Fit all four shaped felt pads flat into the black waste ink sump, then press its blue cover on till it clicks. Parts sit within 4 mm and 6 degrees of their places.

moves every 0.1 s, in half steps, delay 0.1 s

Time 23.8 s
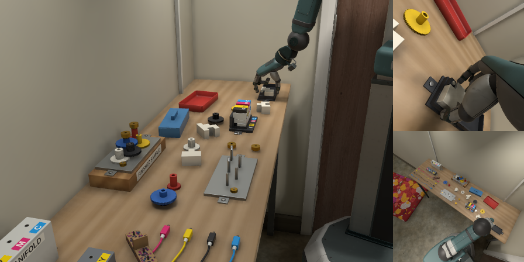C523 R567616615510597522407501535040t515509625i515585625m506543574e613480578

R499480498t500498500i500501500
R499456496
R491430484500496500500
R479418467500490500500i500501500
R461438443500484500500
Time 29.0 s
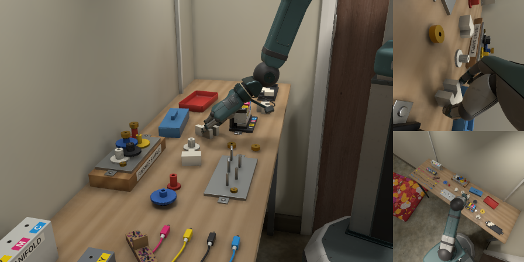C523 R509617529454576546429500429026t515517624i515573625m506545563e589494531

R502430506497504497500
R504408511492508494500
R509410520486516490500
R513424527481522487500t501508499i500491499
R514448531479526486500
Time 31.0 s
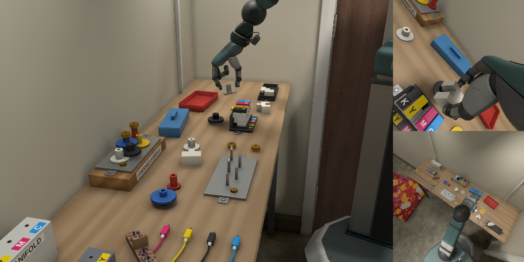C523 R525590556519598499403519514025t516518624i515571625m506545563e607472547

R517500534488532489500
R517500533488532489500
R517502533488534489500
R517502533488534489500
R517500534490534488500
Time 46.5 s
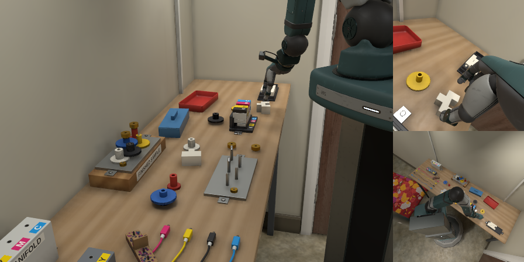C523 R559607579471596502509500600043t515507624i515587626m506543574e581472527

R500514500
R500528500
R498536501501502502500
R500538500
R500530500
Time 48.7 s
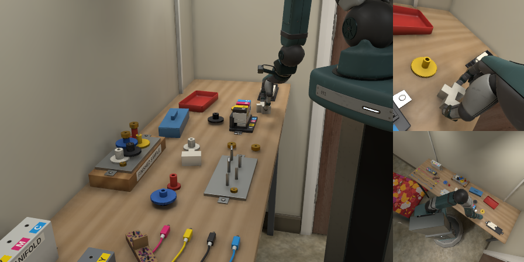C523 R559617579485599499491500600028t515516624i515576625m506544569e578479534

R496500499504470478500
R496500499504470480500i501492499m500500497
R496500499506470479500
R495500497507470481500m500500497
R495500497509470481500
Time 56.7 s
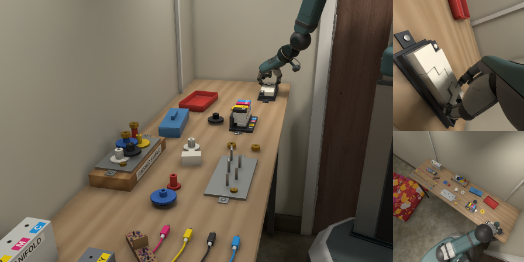C523 R573615634512589543403501525027t514517624i515574625m506545563e619485583

Rt502506499
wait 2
Rt500503500i500497500
Rt499500500i500501500
Rt500498500i500502500
Rt500496500i500504500
Rt500491500i500509500m500499503
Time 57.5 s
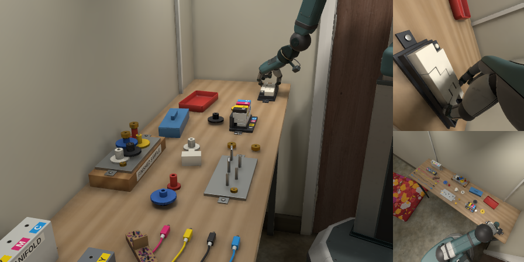C523 R573615634512589543403501525030t514515624i515576625m506545563e619485583

Rm500500506
Rt501496500m500500506
Rt501500500m500500506
Rm500500505
Rm500500504
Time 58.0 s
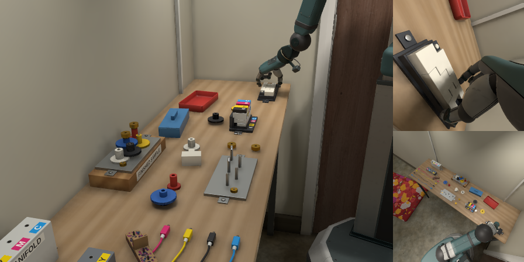C523 R573615634512589543403501525041t515509624i515585625m506544571e619485583

hold
hold
R502482499t500498500i501502500m500500501
R502458499498502501500
R501430496494506502500
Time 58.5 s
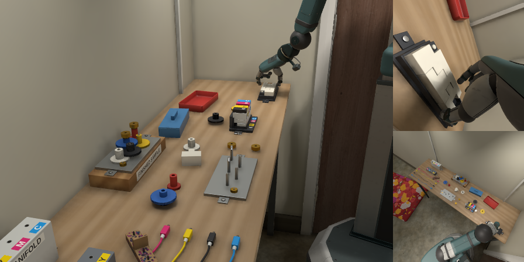C523 R573611634512590543403501525042t515508624i515586625m506544574e621482581

R499410490488510502500i500501500
R499416484482516504500
R498436480477522505500
R497462478472526505500
R497480476472526505500
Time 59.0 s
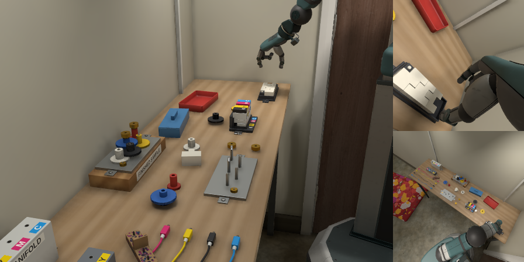C523 R573593628514596523409504541043t515507624i515587625m506544574e630468572

R497492476474526504500
R497498476476528503500
R497500476475528502500
R497500476475528502500
R498500475477530501500
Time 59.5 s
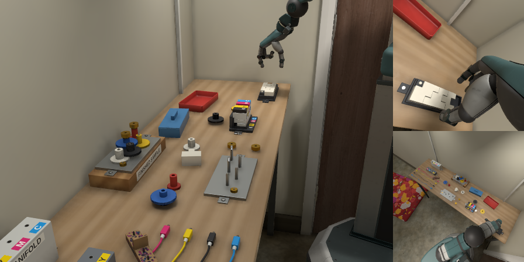C523 R572592621514599496422513561043t515507624i515587625m506544574e630467570

R500500475477530501500
R498500473477530499500
R498502473479530498500
R498502473480530498500
R498500473480532496500
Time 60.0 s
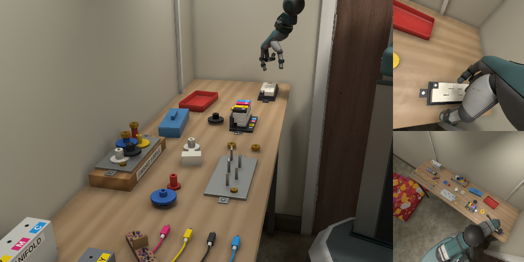C523 R571592613510595472443528577043t515507624i515587625m506544574e629467568

R498500473480532496500
R500502473482532495500
R500502473482532495500
R500500473483532493500
R499500471483532493500
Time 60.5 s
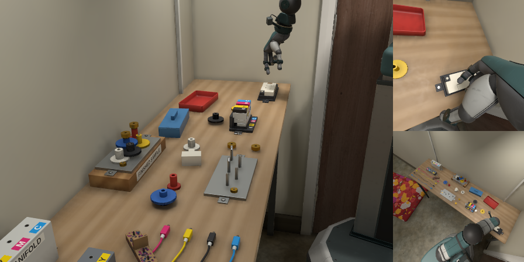C523 R571592604502588453470545584043t515507624i515587625m506544574e627467567

R499502471485532492500
R499502471484534490500
R499500471486534490500
R499500469488532489500
R499500469488532487500
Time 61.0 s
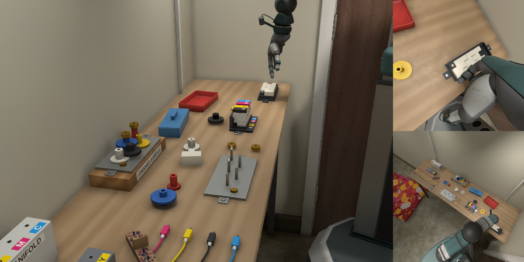C523 R570592596493582443502558582043t515507624i515587625m506544574e625468566

R499502469489534487500
R499502469491534486500
R500500466491532484500
R499500465493532483500
R499500465495532483500
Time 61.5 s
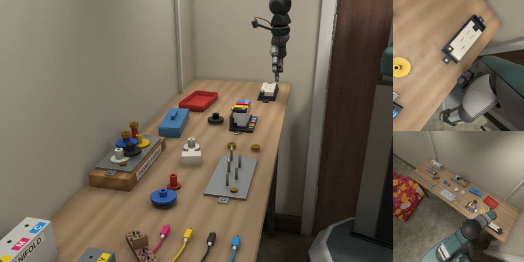C523 R570592587485578439535562571043t515507624i515587625m506544574e622469563

R497500465496532480500
R498500467498532480500
R500500466500532479500
R499498465500530479500
R497498463502530479500
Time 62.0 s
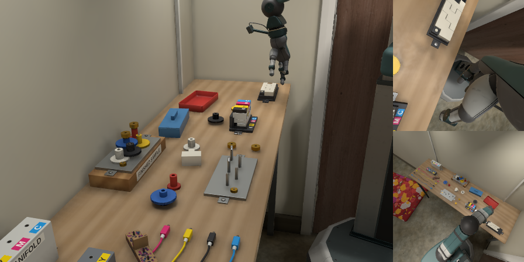C523 R569592577482580443565553554043t515507624i515587625m506544574e618470560

R497498463504530478500
R497498463505528477500
R497498465507528477500
R497500465509526476500
R497500463511526476500
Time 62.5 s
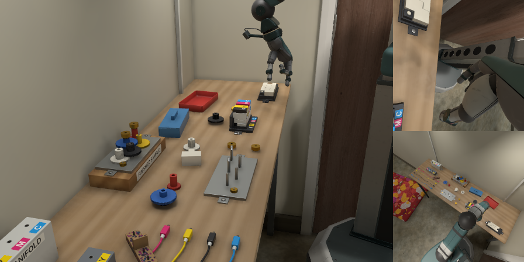C523 R568592567486587453587533536043t515507624i515587625m506544574e612474555

R496498461513524475500
R494500462515524474500
R495504466516522476500
R496512468516520478500
R497518470517516480500
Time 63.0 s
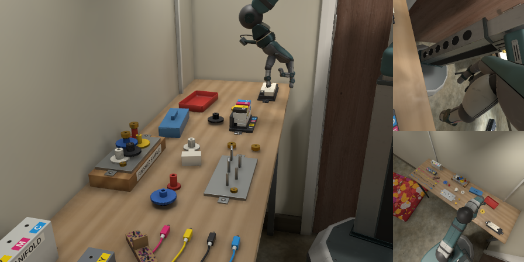C523 R567593557498595469598508518043t515507624i515587625m506544574e604480549

R498524480513512488500
R498526492506506494500
R499516498
R500504500
R502500499500500500500
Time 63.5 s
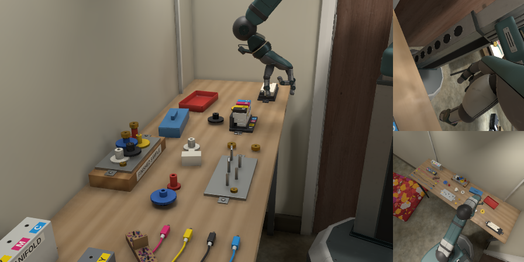C523 R567598554503597475599500513043t515507624i515587625m506544574e600484547

R501500502
hold
B504500499
B512500497
B522500494
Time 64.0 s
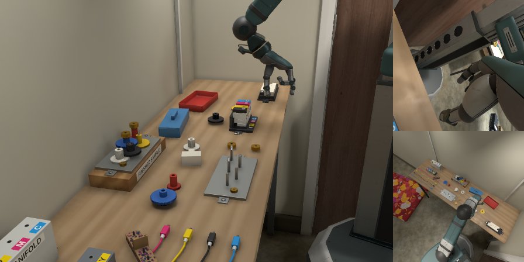C523 R566598553503597475599500512043t515507624i515587625m506544574e599484546

B530500491
B537500488
B544499486
R499500498 B551499485
B557499485
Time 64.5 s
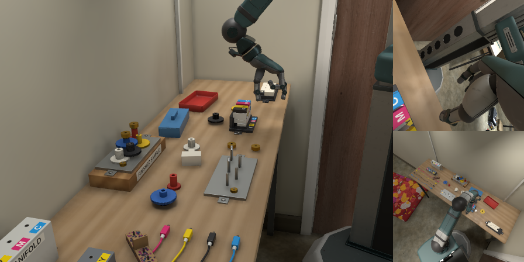C523 R554598540502597475600500508043t515507624i515587625m506544574e587484531

B562499484
B565499482
B567499482
B569499481
B569499481
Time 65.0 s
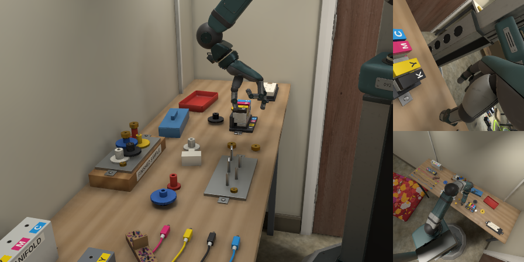C523 R533598518500597475600500501043t515507624i515587625m506544574e565484508

B568499481
B566499481
B564499482
B559499484
B554499485
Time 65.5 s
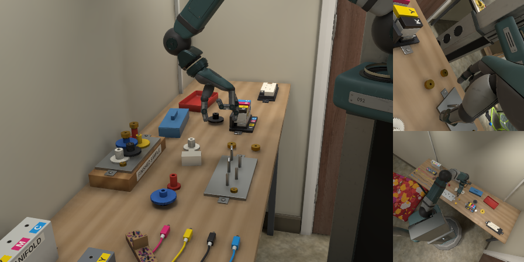C523 R511598499499597475600500494043t515507624i515587625m506544574e542484486

B548499487
B541499489
B534499491
B526499494
B518499497
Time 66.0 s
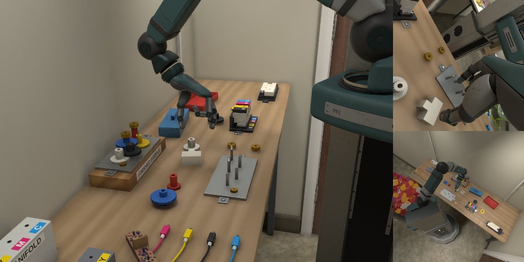C523 R497598489498597475599500490043t515507624i515587625m506544574e528484475

B509500499
hold
hold
hold
hold
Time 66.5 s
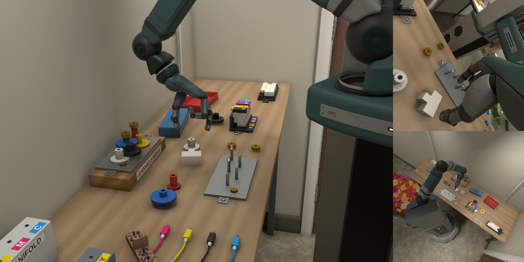C523 R496598487497597475599500490043t515507624i515587625m506544574e526484473

R500502500
R497514499496496501500
R494532495494492500500
R492556494492488501500
R494572494490488501500
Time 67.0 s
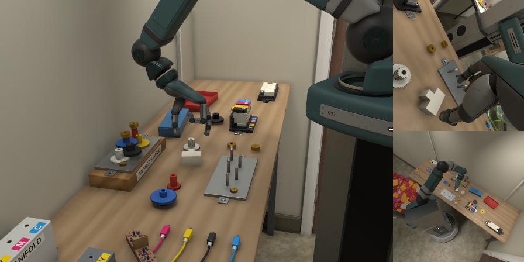C523 R495605486499596470600500495043t515507624i515587625m506544574e523490474

R496564495
R497546499498498501500
R500526500
R500516500
hold
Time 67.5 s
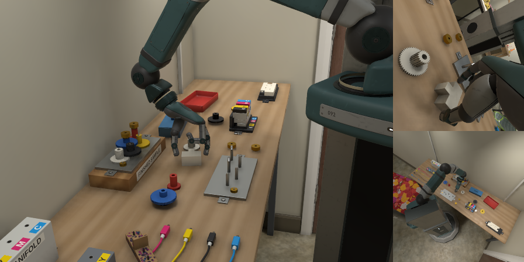C523 R494616486500595468600500499043t515507624i515587625m506544574e518498476

hold
hold
Rt500505500i500494500
Rt500511500i500488500
Rt500511500i500488500
Rt500510500i500489500
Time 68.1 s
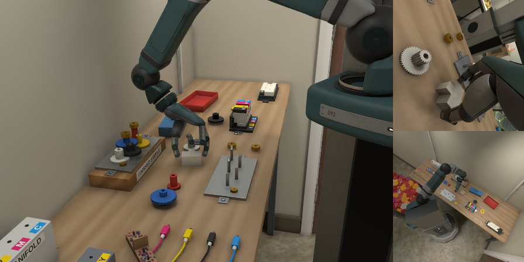C523 R494617486500595468600500499033t515513625i515579625m506544574e518498476

Rt500499500i500498500
Rt500503499i500495499m500500498
R500500500498498501500t501506499i501494499m500500497
R503502501492492501500t501510499i501492499m500500497
R504502505483486499500i501492499m500500497
R504502507477482499500t500509499m500500497
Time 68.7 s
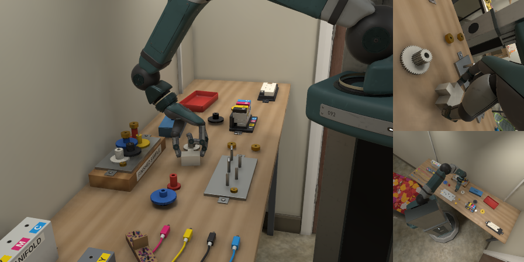C523 R494617486501593464600500503030t515515624i515576625m506544571e518500477

R504504507474480498500i500492499m500500497
R506504506472482496500m500500497
R506504506471482494500
R506504506469484495500m500500497
R504506507471486494500
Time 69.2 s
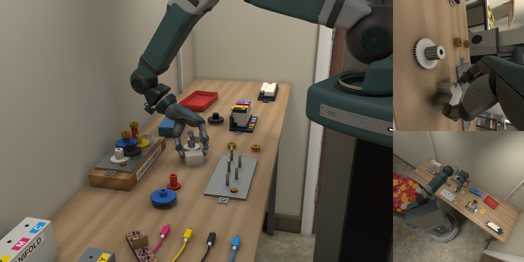C523 R496617487512580442598500520028t515516624i515575625m506544567e516509482

R504504505475490493500i501493499m500500497
R503500503482492495500
R503484503489496499500
R503462503
R504432507497500505500
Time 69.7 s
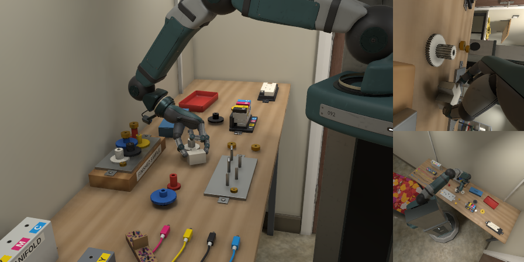C523 R497615488520568430596500527027t515517624i515574625m506544564e516512484

R506410513495498512500
R510416524490494522500
R513436534489492531500t501508499i501492499m500501499
R513464540487490533500
R515484539490488535500
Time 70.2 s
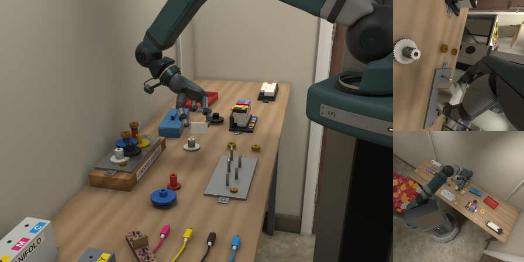C523 R499595494510566426593521531027t515517624i515574625m506545563e527493485

R515494539492486534500
R513498540494484533500
R512500538496482533500
R512502538498482532500
R512500538500480532500
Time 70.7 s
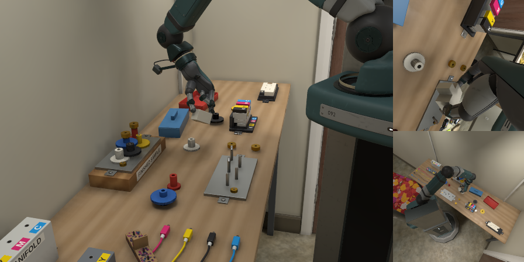C523 R503594505500562422575551541027t515517624i515574625m506545563e536485490

R510498539502480533500
R510500537505478530500
R510500539505476530500
R512500538507474527500
R510498537508474527500
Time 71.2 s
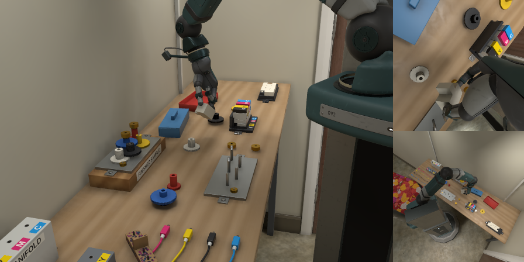C523 R506594516499564423547568556027t515517624i515573625m506545563e544480492

R510498537510474524500
R510498537512474524500
R511498536514472523500
R509496535515470520500
R509498535514470519500
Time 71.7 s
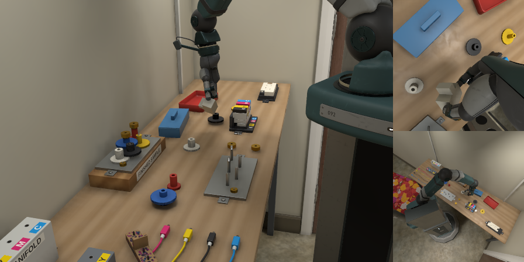C523 R509594527503571430514569571027t515517624i515573625m506545563e550476492

R509498535516472516500
R511498534517472515500
R511498534519470515500
R511498534521470512500
R509496535520470510500
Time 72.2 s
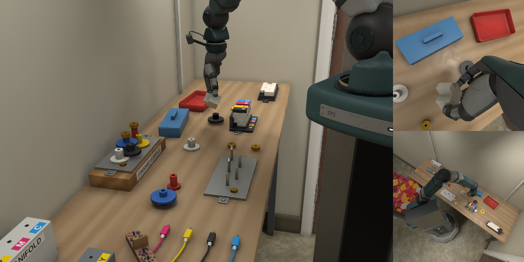C523 R512594537509583444482556581027t515517624i515573625m506545563e554473492

R510498532522470510500
R510498532521470508500
R510498532523470505500
R510498531525470505500
R512498530524470503500
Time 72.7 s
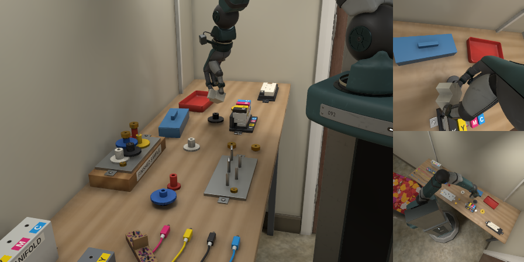C523 R515593547516593466455537581027t515517624i515573625m506545563e558471492

R512498530524472503500
R510500532526472502500
R512500530527472500500
R512498530527474498500
R512500530527474498500
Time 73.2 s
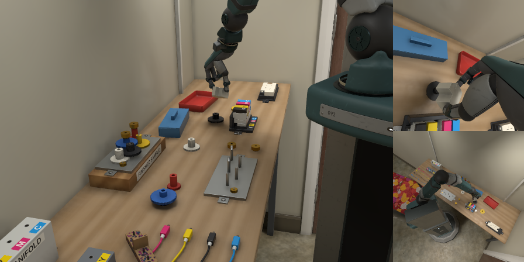C523 R518593557520598495433518572027t515517624i515573625m506545563e560470492

R512502530528474495500
R512502530527474493500
R512506530529476493500
R511512528529478493500
R510522526527480492500
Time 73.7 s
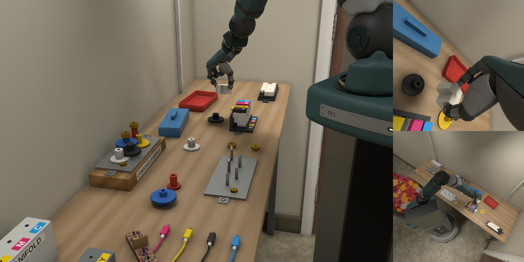C523 R521594566523594526418504557027t515517624i515573625m506545563e561472495

R508530525525482492500
R505536517517488495500
R504534507510494497500
R503520501
R500506500
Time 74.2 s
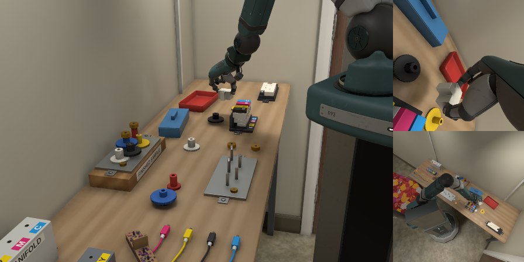C523 R523602572523587543412500547027t515517624i515573625m506545563e558478500

hold
hold
R501500502 B499500501
B496500502
R502500499 B488500504
B479500506
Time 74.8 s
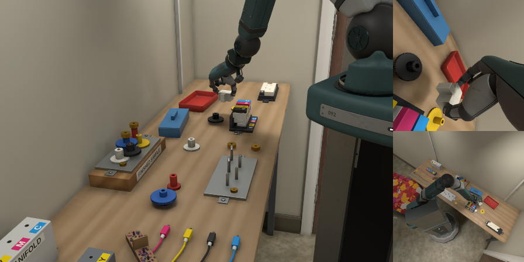C523 R523602572523587544412500547027t515517624i515573625m506545563e560478502

B470500508
B463500511
B455499513
B449499515
B443499515
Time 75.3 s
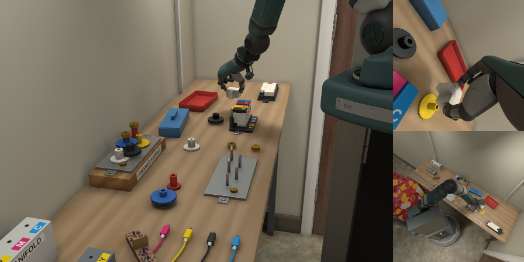C523 R533602583522587544410500543027t515517624i515573625m506545563e573478515

B439499516
B435499518
B433499518
B431499519
B430499519
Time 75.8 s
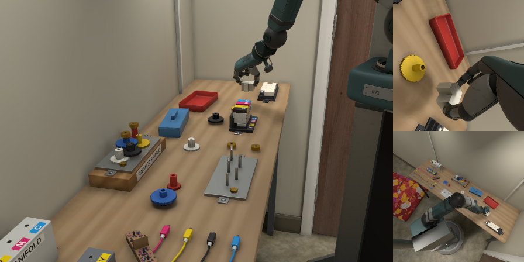C523 R549602603519587546407500537027t515517624i515573625m506545563e594478539

B431499519
B434499519
B436499518
B440499517
B446499515
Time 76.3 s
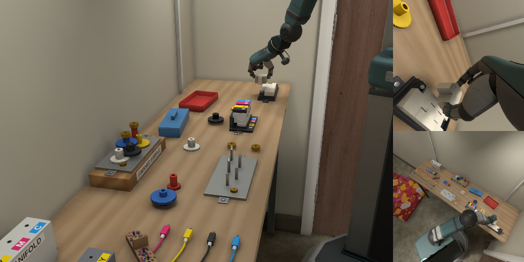C523 R565602625515587547405500531027t515517624i515573625m506545563e614478564

B452499513
B459499511
B466499509
B474500506
B483500503
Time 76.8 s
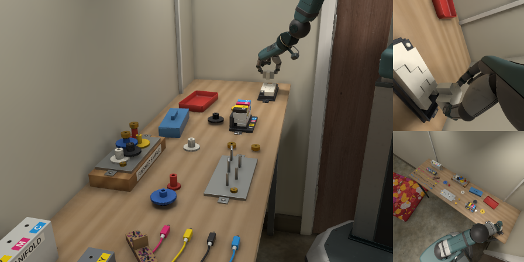C523 R573602640513587547403500526027t515517624i515573625m506545563e624478579

B491500502
hold
hold
hold
hold
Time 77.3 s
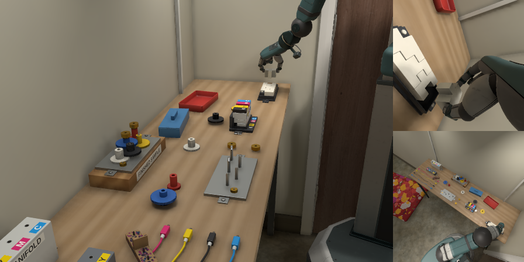C523 R575602642513587548403500526027t515517624i515573625m506545563e625478581

hold
R503506501
R503512503501502502500
R503516503
R503518501498502501500
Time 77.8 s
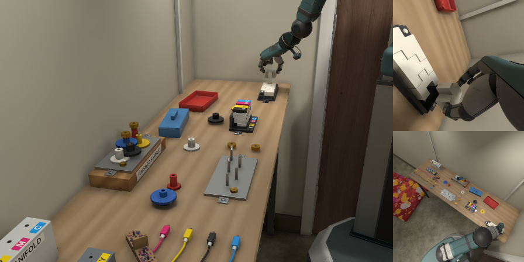C523 R575604643513587548404499526027t515517624i515573625m506545563e625479582

R503516501
R502516499
R500516500
R499516498
R499514498
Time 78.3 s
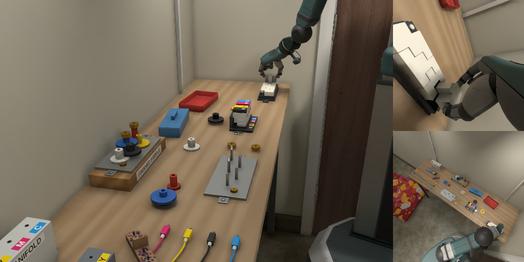C523 R575609643513587547404500527027t515517624i515573625m506545563e623482584

R499512498
R499514498
R499516498
R500516500
R500516500
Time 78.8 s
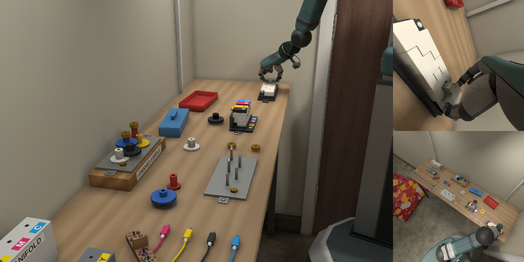C523 R575613642513587547404500527027t515517624i515573625m506545563e622485586

R500514500
R500510500
hold
hold
Rt501506500i500494499
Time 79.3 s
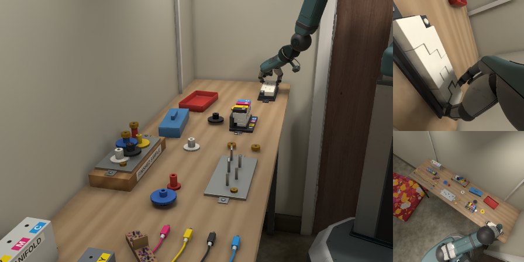C523 R575615642513587547404500527028t515516624i515574625m506545563e621487587

Rt500502500i500498500
Rt500499500i500501500
Rt500497500i500503500
Rt500495500i500505500
Rt500491500i500510500m500499505
Rt500494500i500508500m500499506
Rt500497500m500500506
Ri500501500m500500506
